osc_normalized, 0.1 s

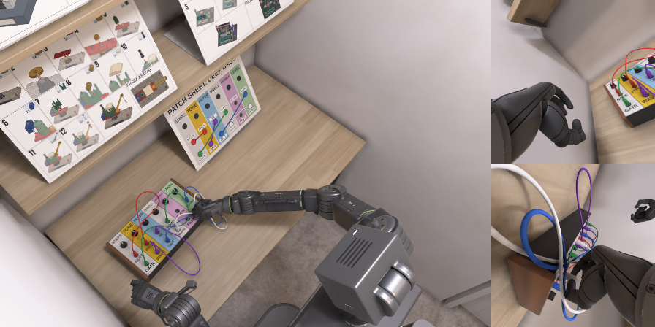R 625 -84 883, 94 8 -34, -8 100 2, 1, tips 13 29 90, 15 47 92, 5 38 53, -8 36 47, -19 36 43. L 495 244 1007, 33 9 -94, -91 -25 -34, 12, tips 14 -22 90, 14 -57 92, 5 -37 62, -8 -34 55, -18 -33 50. Base. Camera 154 285 2187, 30 -41 -86, -75 -66 6

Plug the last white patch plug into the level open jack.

[0.000, -0.004, -0.012, 0.000, 0.000, 0.000, 1.00, 0.000, 0.000, 0.000, 0.000, 0.000, 0.000, 0.000, 0.000, 0.000, 0.000, 0.000, 0.000, 0.000, 0.000, 0.000, 0.000, 0.000, 0.000, 0.000, 0.000, 0.000, 0.70, 0.000, 0.000, 0.000, 0.000, 0.000, 0.000, 0.000, 0.000, 0.000, 0.000, 0.000, 0.000, 0.000, 0.000, 0.000, 0.000, 0.000, 0.000]
